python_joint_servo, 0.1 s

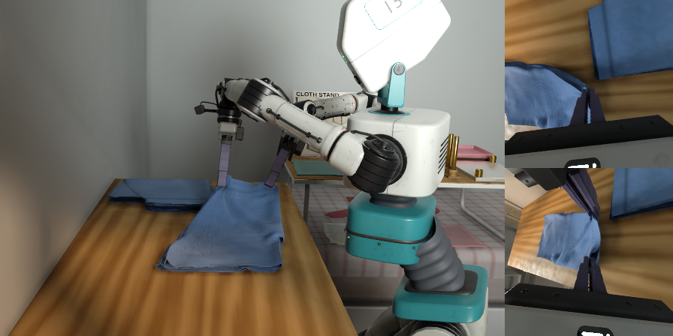R joints 111 60 -105 125 -65 46 39, 398 -68 873, 13 66 -74, 36 -72 -59, 4. L joints 113 -6 -109 54 114 -96 82, 517 -2 875, 0 19 -98, 43 -88 -17, 6. Torso joints 199. Base. Camera -204 1497 1288, 38 -90 -22, -92 -40 4
right.servo_j([1.932, 1.039, -1.838, 2.180, -1.140, 0.800, 0.680])
right.gripper.move(0.004)
left.servo_j([1.964, -0.111, -1.898, 0.947, 1.997, -1.679, 1.425])
left.gripper.move(0.006)
torso.move(0.199)
base.move(0.000, 0.000, 0.000)

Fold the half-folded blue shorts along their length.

right.servo_j([1.976, 1.023, -1.806, 2.168, -1.110, 0.857, 0.700])
right.gripper.move(0.000)
left.servo_j([1.991, -0.096, -1.871, 0.944, 2.006, -1.698, 1.426])
